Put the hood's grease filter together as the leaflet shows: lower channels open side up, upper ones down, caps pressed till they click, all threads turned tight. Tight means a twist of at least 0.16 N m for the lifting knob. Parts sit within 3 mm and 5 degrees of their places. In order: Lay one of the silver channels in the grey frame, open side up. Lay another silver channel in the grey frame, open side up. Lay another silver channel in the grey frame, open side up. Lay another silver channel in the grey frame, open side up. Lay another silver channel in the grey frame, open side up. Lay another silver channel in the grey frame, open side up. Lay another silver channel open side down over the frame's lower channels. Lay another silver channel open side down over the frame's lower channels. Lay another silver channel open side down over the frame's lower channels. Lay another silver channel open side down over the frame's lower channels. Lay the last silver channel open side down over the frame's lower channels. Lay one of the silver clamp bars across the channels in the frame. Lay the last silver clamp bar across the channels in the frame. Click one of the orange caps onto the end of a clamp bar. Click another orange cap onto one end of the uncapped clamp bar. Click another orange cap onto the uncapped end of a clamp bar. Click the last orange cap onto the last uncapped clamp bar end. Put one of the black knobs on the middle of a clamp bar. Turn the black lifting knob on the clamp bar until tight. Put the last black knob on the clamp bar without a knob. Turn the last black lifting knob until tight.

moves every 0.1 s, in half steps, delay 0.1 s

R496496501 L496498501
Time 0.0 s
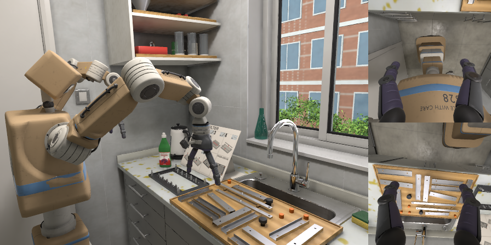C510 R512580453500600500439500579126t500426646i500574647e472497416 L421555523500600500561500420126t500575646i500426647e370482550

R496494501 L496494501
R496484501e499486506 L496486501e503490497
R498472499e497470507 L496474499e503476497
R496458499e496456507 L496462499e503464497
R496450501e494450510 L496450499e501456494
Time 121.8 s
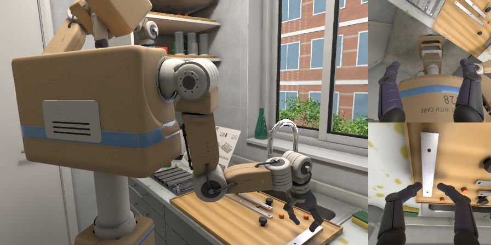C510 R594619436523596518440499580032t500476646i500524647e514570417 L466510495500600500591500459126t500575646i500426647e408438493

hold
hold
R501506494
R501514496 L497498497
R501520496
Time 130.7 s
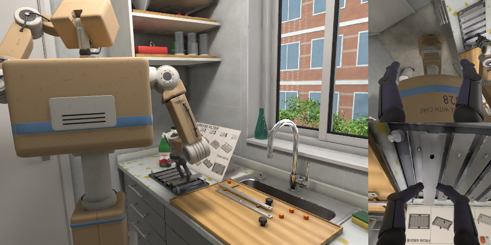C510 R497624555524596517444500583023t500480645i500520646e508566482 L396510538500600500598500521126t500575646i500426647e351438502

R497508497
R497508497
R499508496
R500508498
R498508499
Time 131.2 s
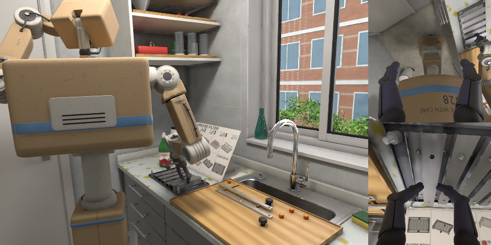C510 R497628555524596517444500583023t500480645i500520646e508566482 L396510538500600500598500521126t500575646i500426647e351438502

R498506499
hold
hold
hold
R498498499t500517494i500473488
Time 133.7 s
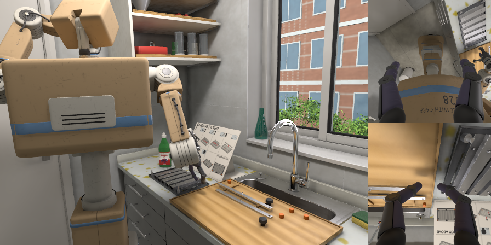C510 R513617530524596517444499583032t500475646i500524646e498559452 L396510538500600500598500521126t500575646i500426647e351438502

hold
hold
Ri500500501
Rt500493503i500507503
Rt500479505i500523505
Rt500464503i500535502
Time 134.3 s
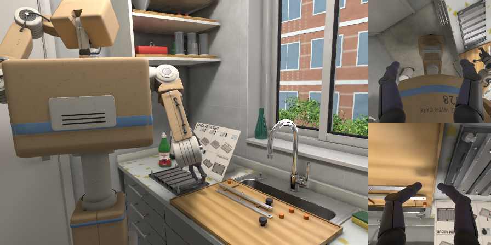C510 R514617530524596517444500583035t500474646i500526647e500558452 L396510538500600500598500521126t500575646i500426647e351438502

Rt500460498i500538498
Rt500473496i500530495
Rt500485496
Rt500493498i500508498
hold
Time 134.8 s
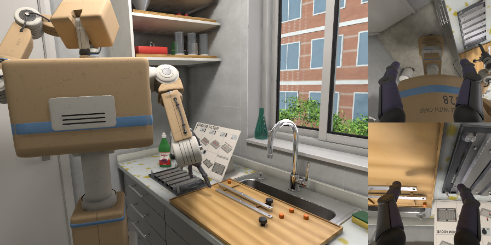C510 R514617530524596517444500583126t500428647i500571647e500558452 L396510538500600500598500521126t500575646i500426647e351438502

hold
R514500505498512500500t500506500i500494500
R532504513499524502500t500513500i500488500
R544506514497532505500t500512500i500489500
R552506510497536505500t500510500i500489500
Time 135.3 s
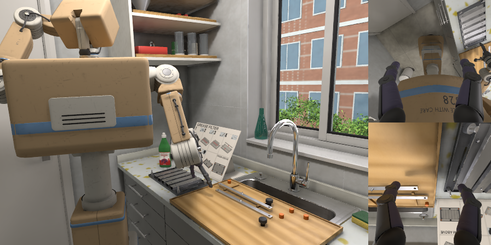C510 R517618531525596514450500587120t500431646i500568647e497561456 L396510538500600500598500521126t500575646i500426647e351438502

R556504501499538502500t500507500i500489500
R556504495499540502500t500505500i500489500
R555502487499540504500t500505500i500489500
R554500483499540504500t500506499i500489498
R552500477499540504500t500507500i500489494
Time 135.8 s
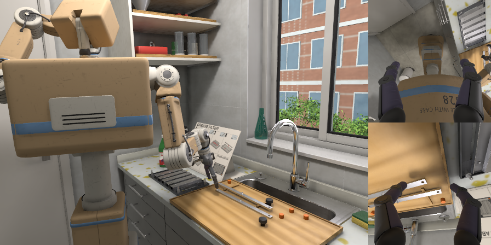C510 R531620532523597504482500598091t500444646i500551647e491567467 L396510538500600500598500521126t500575646i500426647e351438502

R549500474499540502500t500508500i500488489
R546500467501540504500t500508499i500487486
R544500461501540504500t500508496i500489489
R539498458501538504500t500508492i500490494
R538496454503538503500t500509489i500491498
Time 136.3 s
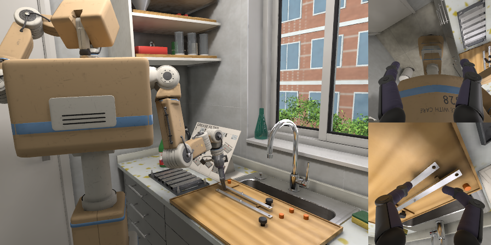C510 R543621525518598497517500598058t500456645i500531633e491569474 L396510538500600500598500521126t500575646i500426647e351438502

R538496450503540505500t500512488i500495500
R535498447503540505500t500510492i500496500
R530498444503538505500t500507496
R529496440503538505500t500505499
R526498436503538505500t500505499
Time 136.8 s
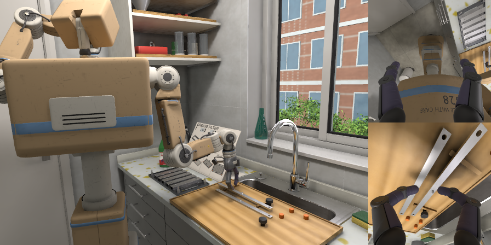C510 R553621512512599495550499587035t500471631i500523631e491570478 L396510538500600500598500521126t500575646i500426647e351438502

R526500434503540505500t500505500
R522506435503540505500t500503500
R519512442501538506500
R513522458501530504500
R508528473500522502500
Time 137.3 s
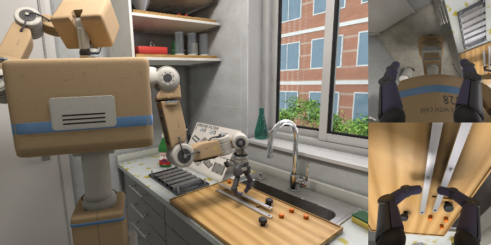C510 R559623497504600496576500565028t500477630i500522631e493570481 L396510538500600500598500521126t500575646i500426647e351438502

R502518489
hold
hold
hold
R504490509
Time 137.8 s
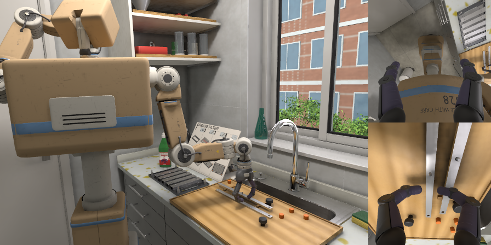C510 R560627494503600496582500557028t500477630i500522631e494570484 L396510538500600500598500521126t500575646i500426647e351438502

R510484524500502500500
R514484544
R516490552502502500500
R515496548
R512500534
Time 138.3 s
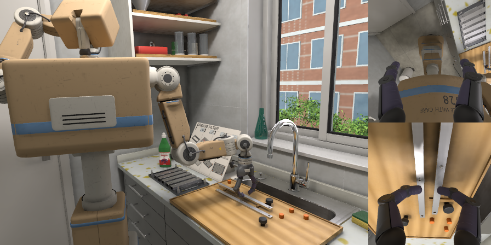C510 R563625502503600495583500556028t500477630i500522631e498569485 L396510538500600500598500521126t500575646i500426647e351438502

R506502517
hold
R498496499
R498496499500502500500
hold
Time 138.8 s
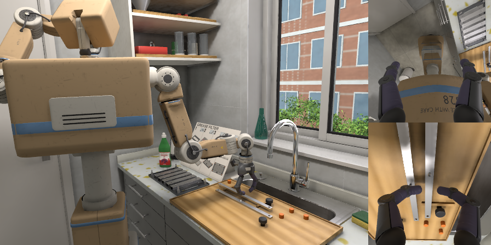C510 R565625506503600496583500556028t500477630i500522631e501568488 L396510538500600500598500521126t500575646i500426647e351438502

hold
R496510499500498500500
R494524501
R496528501
R498520499
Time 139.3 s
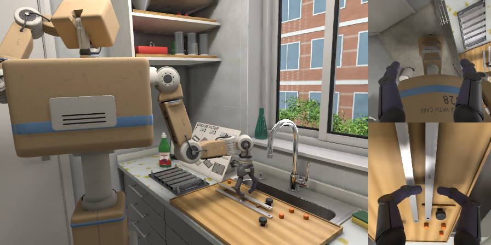C510 R564628507502600496583500556028t500477630i500522631e500569489 L396510538500600500598500521126t500575646i500426647e351438502

R499512496
hold
R500500498
hold
Rt500504500i500495500
R498498499
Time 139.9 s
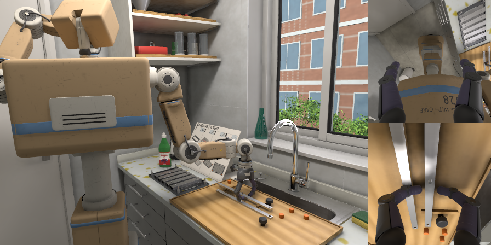C510 R564632507502600496583500556028t500477630i500522631e499569491 L396510538500600500598500521126t500575646i500426647e351438502

Rt500504500i500495500
Rt500503500i500495500
Rt500503500i500495500
Rt500503500i500495500
Rt500501500i500500499
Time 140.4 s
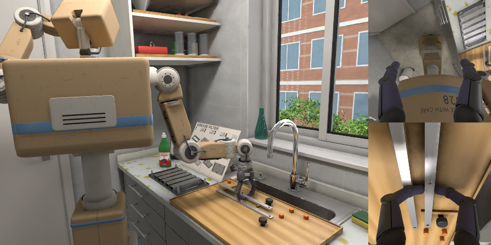C510 R564632507503600496583500556016t500482630i500515631e499569491 L396510538500600500598500521126t500575646i500426647e351438502

Rt500503497i500492495
Rt500509494i500484490
Rt500513491i500479486
R500486498504500501500i500481488
R499470496509500504500t500513493i500480489
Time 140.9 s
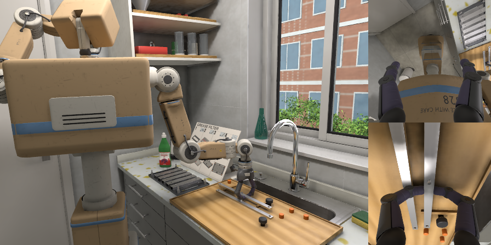C510 R564632507503600496583500556012t500484629i500513629e499569491 L396510538500600500598500521126t500575646i500426647e351438502

R488454503509500502500
R469444518503500493500
R448446539500500490500i500480488
R431462557499500494500
R420478568498500500500e500496465
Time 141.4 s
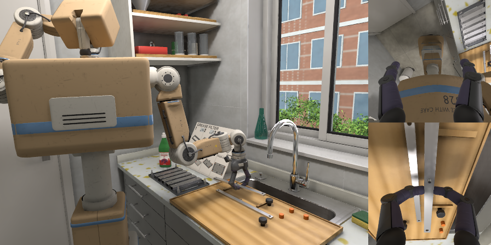C510 R557621512506600499583495556011t500484629i500512630e496569485 L396510538500600500598500521126t500575646i500426647e351438502

R415490574497502503500
R416494569
R413494568498500500500
R410494562
R405494559
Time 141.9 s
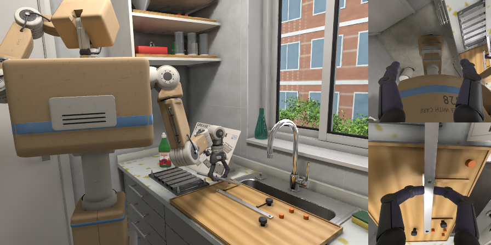C510 R536619531507600496583497556011t500484629i500512630e497568478 L396510538500600500598500521126t500575646i500426647e351438502

R404496554
R401500550503500503500
R399502544
R398502538505500505500
R397502535505500505500
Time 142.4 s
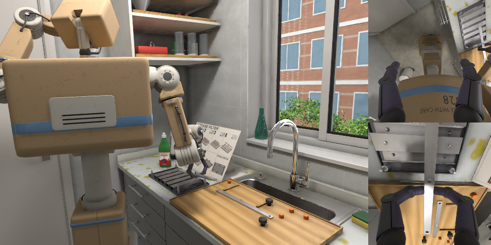C510 R511619544506600496583497556011t500484629i500512630e500568481 L396510538500600500598500521126t500575646i500426647e351438502

R393502535505500505500
R396502537503500505500
R395502535504500507500
R399500534504500507500
R408500530503500505500
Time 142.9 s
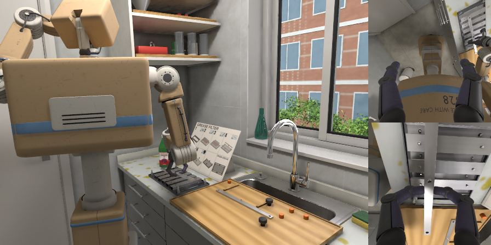C510 R485621553502600499583499556011t500484629i500512630e496569489 L396510538500600500598500521126t500575646i500426647e351438502

R424500524503500503500
R446504517503500503500
R469504507
hold
hold
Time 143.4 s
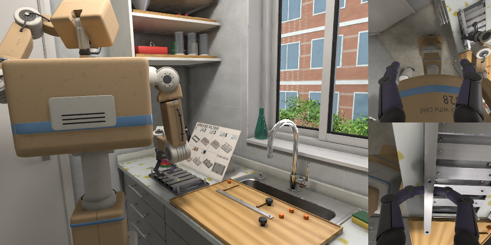C510 R470622558500600501583500556011t500484629i500512630e490570495 L396510538500600500598500521126t500575646i500426647e351438502

R500496498
hold
R500496500505500503500
R502498500512500507500
R504500499512500507500
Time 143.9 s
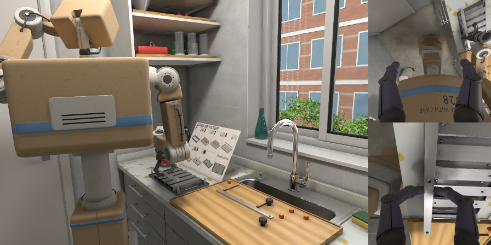C510 R470622559498600503583500556011t500484629i500512630e489570495 L396510538500600500598500521126t500575646i500426647e351438502

R501504498
R500506498
R500510498
R500508498
R498508499
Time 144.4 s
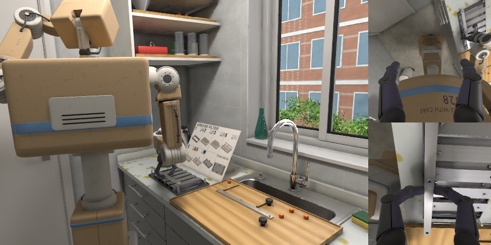C510 R471625559495600507583500556011t500484629i500512630e486571491 L396510538500600500598500521126t500575646i500426647e351438502

R497508497
R500508498
R500508498
R500508498
R498508499
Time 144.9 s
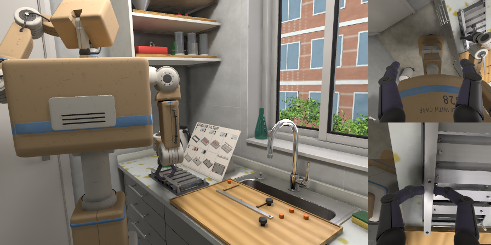C510 R471628559495600507583500556011t500484629i500512630e484571490 L396510538500600500598500521126t500575646i500426647e351438502

R498508499
R500508498
R500508498
R498508499
R497508497
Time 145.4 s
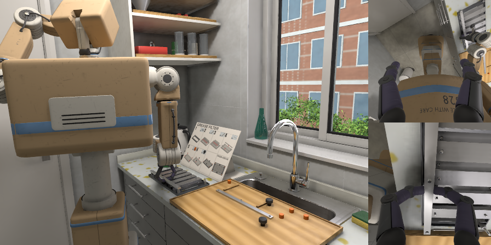C510 R471631559495600507583500556011t500484629i500512630e481571489 L396510538500600500598500521126t500575646i500426647e351438502

hold
R500500498
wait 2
Rt500510495i500484491
Rt500503498i500494497
Rt500499500i500501500
Rt500497500i500503500
Rt500495500i500505500
Rt500494501i500508500
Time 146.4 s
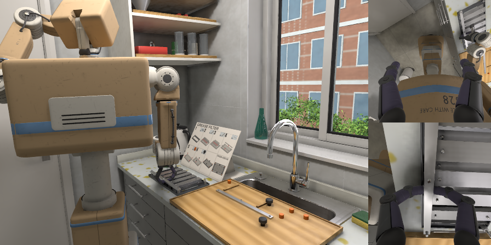C510 R471632559495600507583500556015t500482630i500514630e480571489 L396510538500600500598500521126t500575646i500426647e351438502

Rt500496500
Rt500499500i500504500
R498494499t500501500
R500480498
R505462497i500501500
